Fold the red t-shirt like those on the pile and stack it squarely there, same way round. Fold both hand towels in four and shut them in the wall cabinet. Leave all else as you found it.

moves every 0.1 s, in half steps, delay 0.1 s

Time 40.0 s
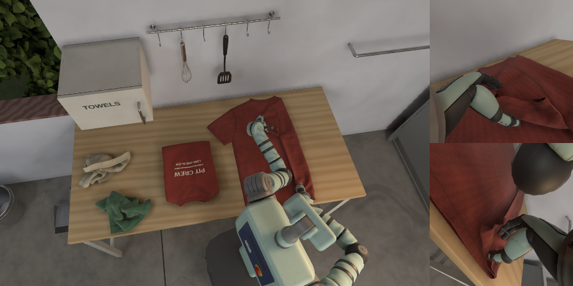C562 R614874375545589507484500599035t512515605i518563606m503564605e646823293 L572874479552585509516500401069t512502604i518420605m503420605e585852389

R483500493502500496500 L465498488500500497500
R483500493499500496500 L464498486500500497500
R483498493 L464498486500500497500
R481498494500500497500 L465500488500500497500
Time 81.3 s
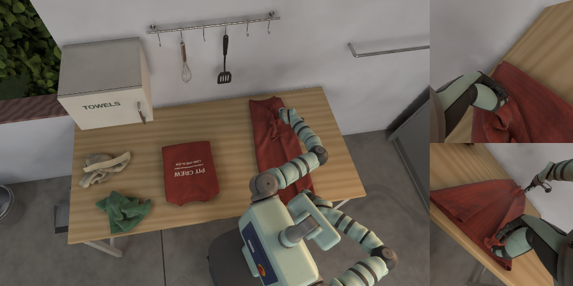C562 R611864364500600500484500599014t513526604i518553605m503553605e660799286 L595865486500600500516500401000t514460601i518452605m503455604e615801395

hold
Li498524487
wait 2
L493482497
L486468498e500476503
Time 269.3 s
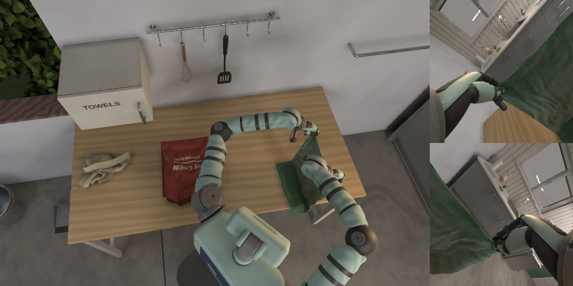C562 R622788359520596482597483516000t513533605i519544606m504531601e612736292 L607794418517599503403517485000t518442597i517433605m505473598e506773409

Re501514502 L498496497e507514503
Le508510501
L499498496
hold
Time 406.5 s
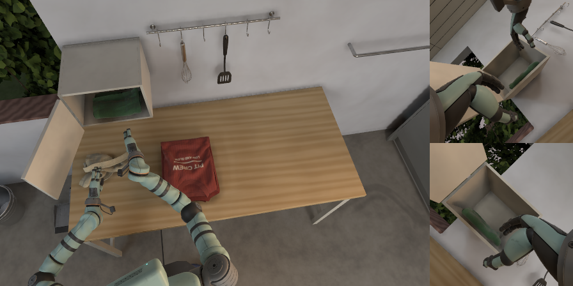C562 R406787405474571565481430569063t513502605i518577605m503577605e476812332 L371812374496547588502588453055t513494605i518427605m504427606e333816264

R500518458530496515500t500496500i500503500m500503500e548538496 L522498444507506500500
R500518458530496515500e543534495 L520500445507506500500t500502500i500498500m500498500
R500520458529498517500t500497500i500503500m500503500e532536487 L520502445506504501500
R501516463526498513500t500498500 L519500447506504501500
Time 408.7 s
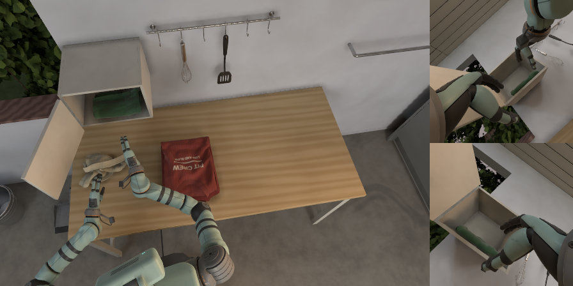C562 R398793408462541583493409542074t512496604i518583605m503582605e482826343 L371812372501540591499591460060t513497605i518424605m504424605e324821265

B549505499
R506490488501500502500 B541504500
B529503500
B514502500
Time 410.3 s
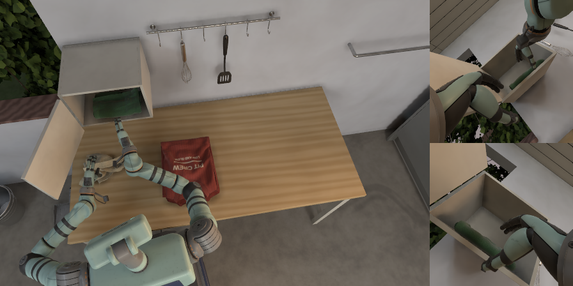C562 R390793426462541583493409542074t513496604i518583605m503582605e474826361 L363812389501540591499591460060t513497605i518424605m504424605e316821282

R493510556
R494510558
R496506554
R494502548e488468518
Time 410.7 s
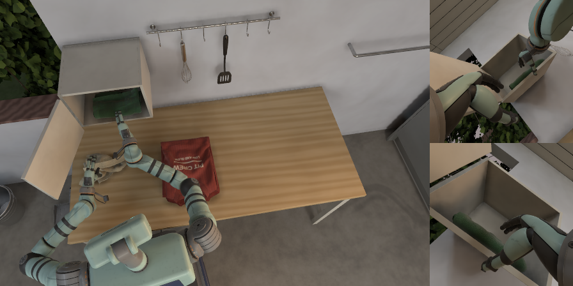C562 R388796439462541583493409542074t513496604i518583605m503582605e472822363 L363812389501540591499591460060t513497605i518424605m504424605e316821282

R494502543e485466517
R495502542
R498508528
R502516510
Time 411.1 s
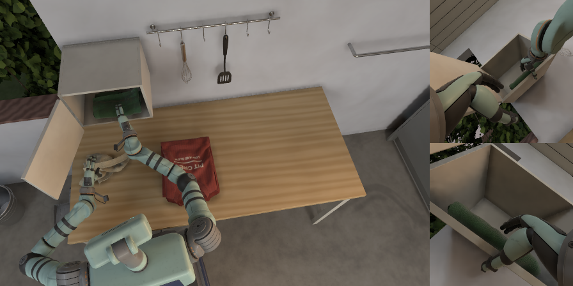C562 R386797449462541583493409542075t513495604i518583605m503582605e469815367 L363812389501540591499591460060t513497605i518424605m504424605e316821282

R503520500
R503522498
R505514489
R507504475
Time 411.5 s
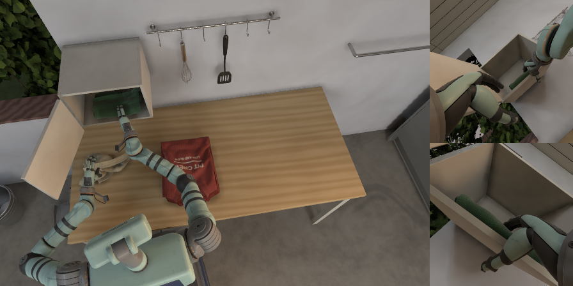C562 R386802449462541583493409541075t513496604i518583605m503583605e468817365 L363812389501540591499591460060t513497605i518424605m504424605e316821282

R509498467
R509496467
R508496465
R508498465
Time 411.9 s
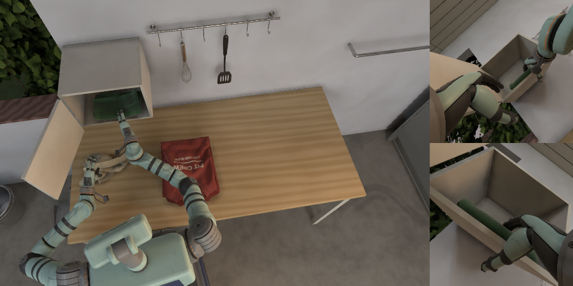C562 R387803442462541583493409542075t513496604i518583605m503583605e471822363 L363812389501540591499591460060t513497605i518424605m504424605e316821282

R508496465
R509496467e511512492
R508498477e509506496
R505496489
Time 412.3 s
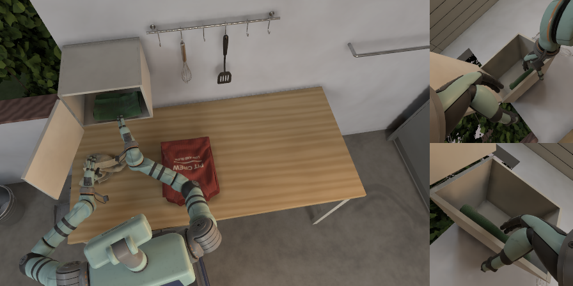C562 R388803436462541583493409542074t513496604i518583605m503583605e473825361 L363812389501540591499591460060t513497605i518424605m504424605e316821282

hold
hold
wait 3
R503496500
hold
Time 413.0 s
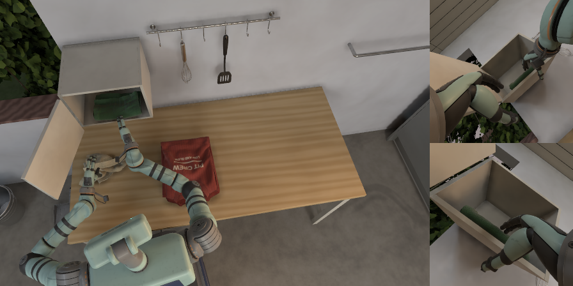C562 R388803435462541583493409542074t513496604i518583605m503583605e473825361 L363812389501540591499591460060t513497605i518424605m504424605e316821282

hold
R500478514
R499460530
R496470539
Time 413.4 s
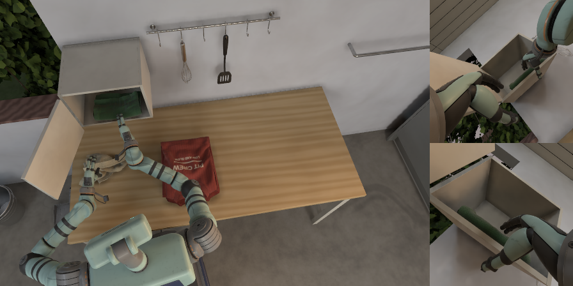C562 R388799439462541583493409542074t513496604i518583605m503583605e472821363 L363812389501540591499591460060t513497605i518424605m504424605e316821282

R495488542
R495496545
R495500542
R498510526
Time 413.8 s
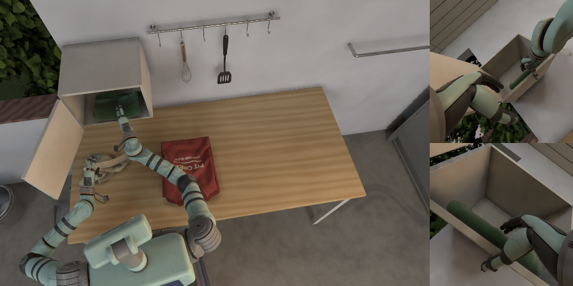C562 R386798449462541583493409542074t513496604i518583605m503583605e468815366 L363812389501540591499591460060t513497605i518424605m504424605e316821282

R502522506
R503526500
R503524498
R505514487e507510500
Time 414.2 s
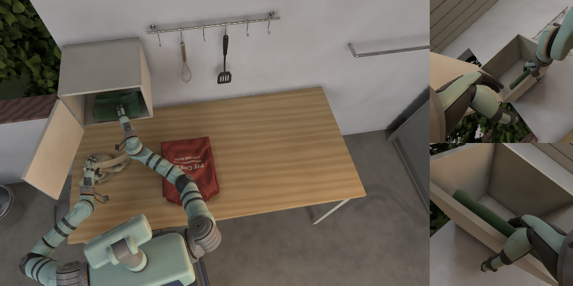C562 R386803451462541583493409542074t513496604i518583605m503583605e467816365 L363812389501540591499591460060t513497605i518424605m504424605e316821282

R509504474e515514497
R507498468e513518494
R509496467
R509496467
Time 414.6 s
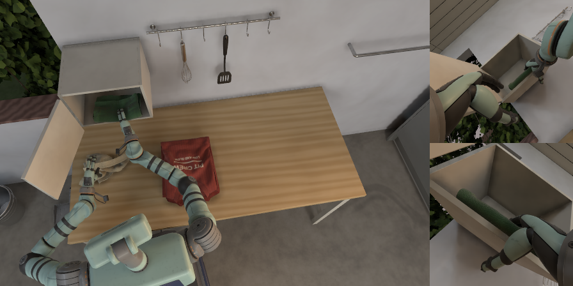C562 R387805445462541583493409542075t513496604i518584605m503584605e470820364 L363813389501540591499591460060t513497605i518424605m504424605e316821282

R507496468m500498500
R507498468i500498501
R508498470m501497501
R506496481
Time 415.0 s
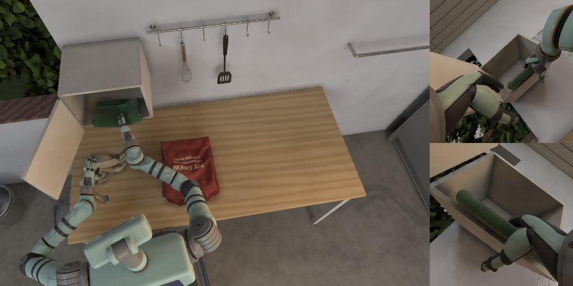C562 R388804439462541583493409542075t513496604i518583605m503584605e472824362 L363812389501540591499591460060t513497605i518424605m504424605e316821282

hold
Rm500497500
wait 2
R502496499i499500500
R503486500506500501500t500503501i500499500m500499500
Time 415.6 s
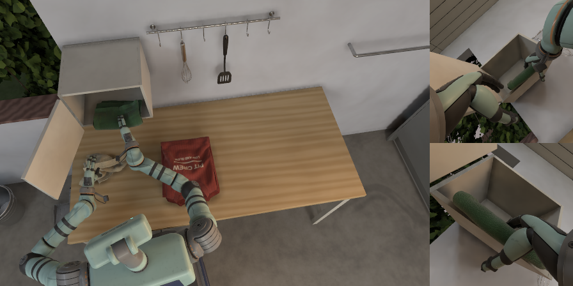C562 R388804437462541583493409542074t513496604i518582606m504582605e473825361 L363812389501540591499591460060t513497605i518424605m504424605e316821282

R501476502514500502500t500511501i500494501m500497500
R502470503517500503500t500503500i500497500
R502472503515500504500t500509501i500495501m500497500
R503482500514500502500t500496499i500502499
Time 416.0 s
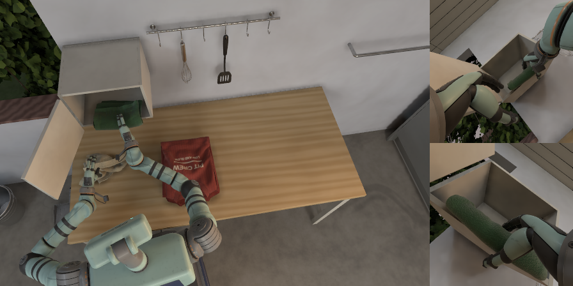C562 R388800438462532586495406533064t513502605i518578606m504580605e472823362 L363812389501540591499591460060t513497605i518424605m504424605e316821282

R503492498513500501500t500501499i500499499m500495500
R505496497511500502500t500499499
R503496498512500504500t500502500i500497500m500495500
R502496496512500504500t500504500i500496500
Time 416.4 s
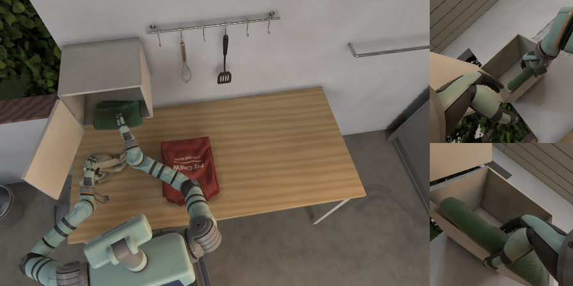C562 R388798438461524589496403524061t513503605i518577605m504575605e473823362 L363812389501540591499591460060t513497605i518424605m504424605e316821282

R502496496511500502500t500504500i500497500m500499500
R503496498511500502500t501516499i500490500m500495499
R503496498511500502500t500502500i500497500m500495500
R502498496511500502500t500503500i500496500m500495500
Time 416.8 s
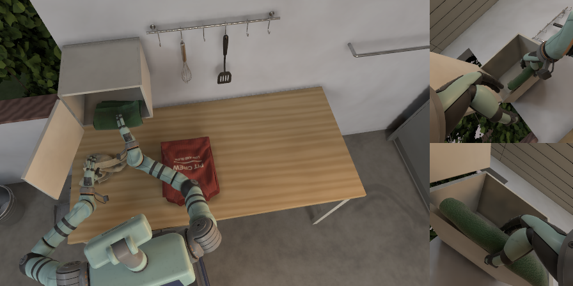C562 R388798438461516591498401516052t513508605i518573605m504573605e472823362 L363812389501540591499591460060t513497605i518424605m504424605e316821282

R502496496511500502500t500505500i500496500
R503496498508500501500t500514498i500491499m500496499
Rt500501500i500499500m500499500
Rt499495500
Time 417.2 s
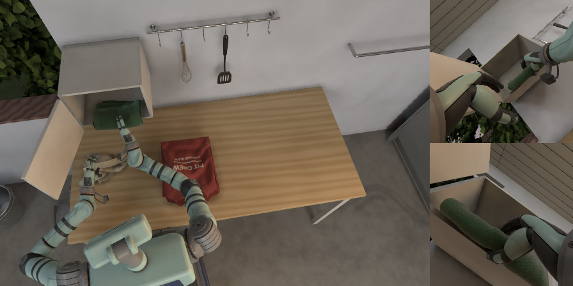C562 R388798438461508592499400509034t513519604i518564605m504567605e472823363 L363812389501540591499591460060t513497605i518424605m504424605e316821282

Rt499495500i500501500m500498500
hold
Rt500503500i500497500
Rt500501500i500499500m499500500
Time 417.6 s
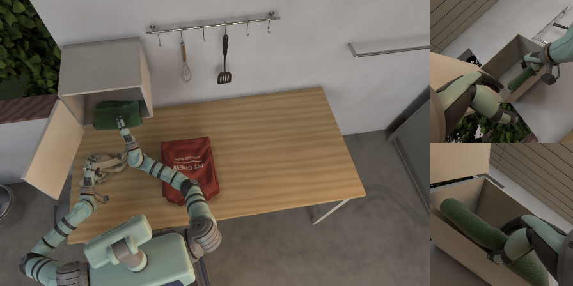C562 R388798438461508592499400509038t512514604i518565605m504565605e472823363 L363812389501540591499591460060t513497605i518424605m504424605e316821282

Rt501510499i500494499m500497500
R503494498t500502500i500498500m500499500
Rt500506500i500496500m500498500
Rt501516496i500489498m500494499
Rt502525492i500483496m500491498
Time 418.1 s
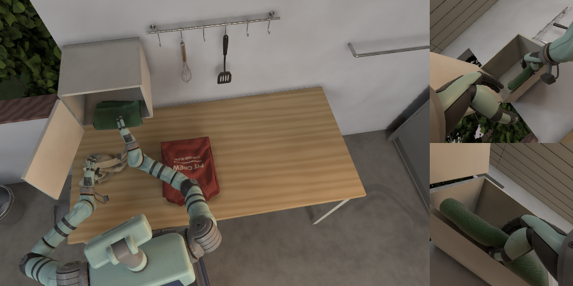C562 R388797438461508592499400509029t513520604i518561605m504563605e472823363 L363812389501540591499591460060t513497605i518424605m504424605e316821282

Rt504531486i499478492m500487496
Rt503525488i499482493m500489497
Rt503524488i499481493m500491497
Rt503524488i500481493m500491498
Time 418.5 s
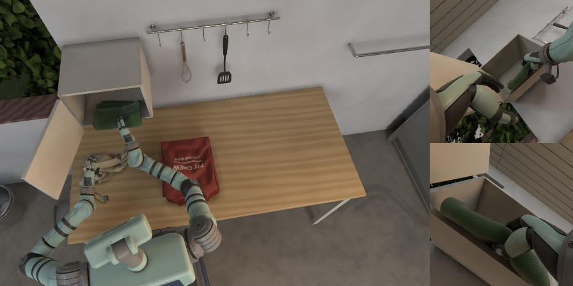C562 R388797438461508592499400509009t514532601i516553604m503554603e472823363 L363812389501540591499591460060t513497605i518424605m504424605e316821282

Rt503525487i500480492m500491497
Rt503526486i501479491m501490497
Rt504527486i502478491m501490496
Rm501490496
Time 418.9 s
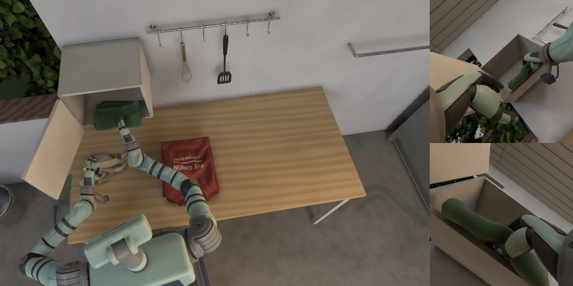C562 R388797438461508592499400509008t512532602i513553604m503553604e472823363 L363812389501540591499591460060t513497605i518424605m504424605e316821282

R503494498
Rt505528485i504478491m501489496
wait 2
Ri503477490
Rm500489495
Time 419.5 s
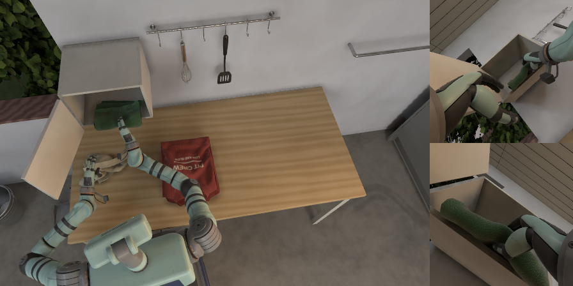C562 R388797438461508592499400509008t513532602i514553604m504553604e472823363 L363812389501540591499591460060t513497605i518424605m504424605e316821282

hold
Rt504529484m500488495
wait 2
R503482498i500476489 L503482498
R503468498 L504468499
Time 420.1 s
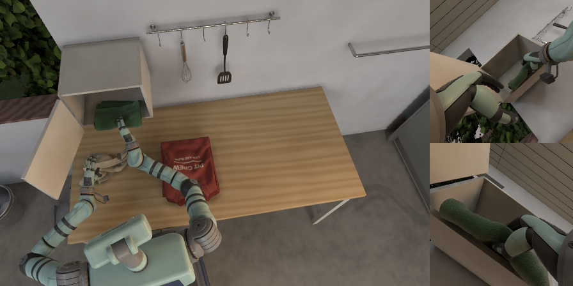C562 R388797438461508592499400509008t514532602i516552605m504552605e472822363 L363812389501541591499591459060t513497605i518424605m504424605e315820282

R502464496 L504464499498502501500
R504464495 L504464499
R504462495e502486510 L504462499
R504462495 L503462500499500498500
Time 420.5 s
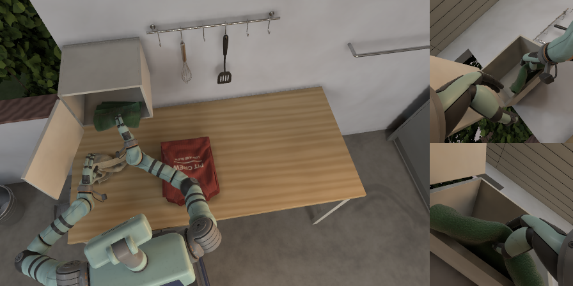C562 R388789437461509592499400509008t515532603i518552605m504552605e472820364 L363805389502541591499591459060t513497605i518424605m504424605e313814285

R503456498 L504462499
R504450499 L504464499498502501500
R504446499 L503464498
R503448500 L503462498
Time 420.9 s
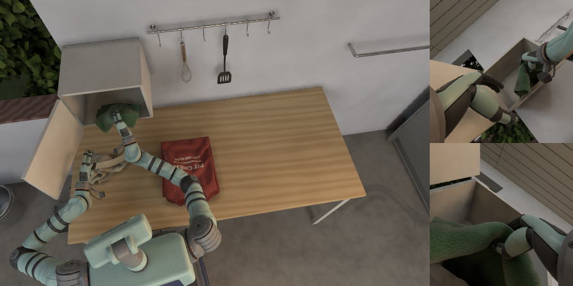C562 R388780437461509591499400509008t515532603i518552605m504552605e472817366 L364798390503542590498591458060t513497605i518424605m504424605e310808287

R503448500 L504462499500502500500
R502446499 L504464499
R503448498 L504464499
R504448499e496470512 L504464499498500501500
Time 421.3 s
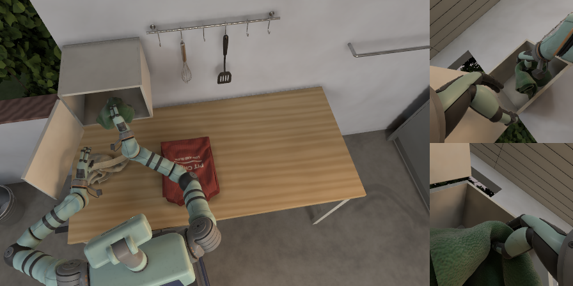C562 R388771438461509592499400509008t515532603i518552605m504552605e471814368 L364791390504543590498590457060t513497605i518424605m504424605e309803288

R504448499e498468514 L504464499
R503450498 L504466499499502498500
R503468498 L504478499
L503490498
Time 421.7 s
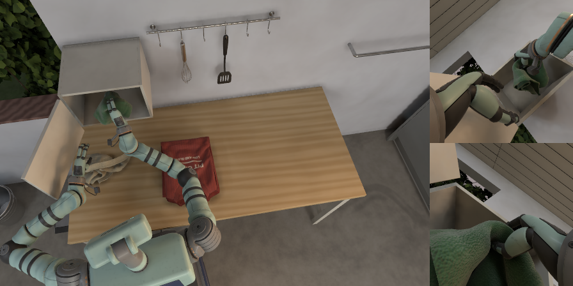C562 R388759438461509592499400509008t515532603i518552605m504552605e470807371 L364784390505544590498590456060t513497605i518424605m504424605e308797290

hold
hold
hold
hold
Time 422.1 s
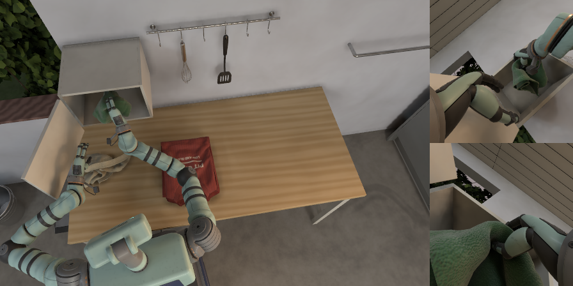C562 R388759438461509592499400509008t515532603i518552605m504552605e470807371 L364783390505544590498590456060t513497605i518424605m504424605e308797290

hold
hold
hold
hold
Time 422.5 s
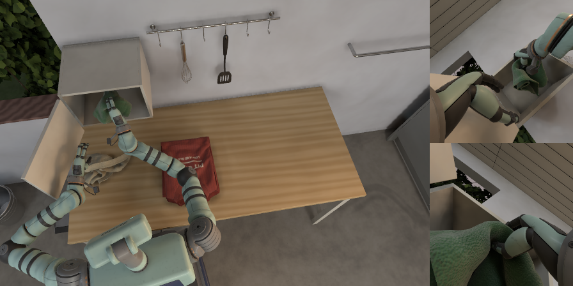C562 R388759438461508592499400509008t515532603i518552605m504552605e470807371 L364783390505544590498590456060t513497605i518424605m504424605e308797290

hold
hold
hold
hold
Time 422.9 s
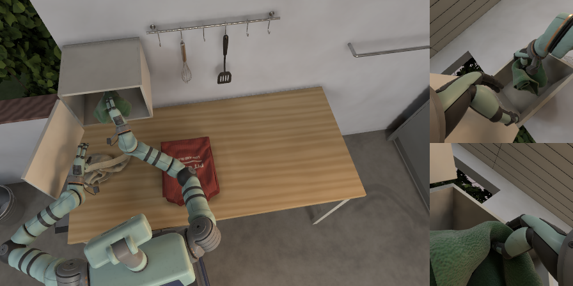C562 R388759438461508592499400509008t515532603i518552605m504552605e470807371 L364783390505544590498590456060t513497605i518424605m504424605e308797290

hold
hold
hold
hold
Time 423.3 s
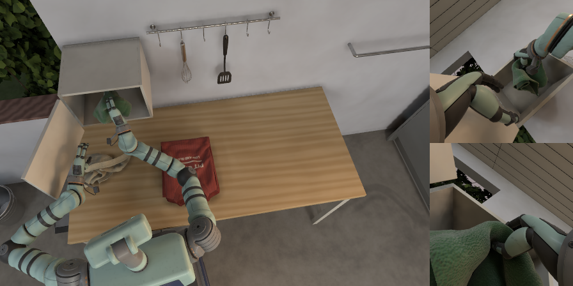C562 R388759438461508592499400509008t515532603i518552605m504552605e470807371 L364783390505544590498590456060t513497605i518424605m504424605e308797290

hold
hold
hold
B496500500
B485500498
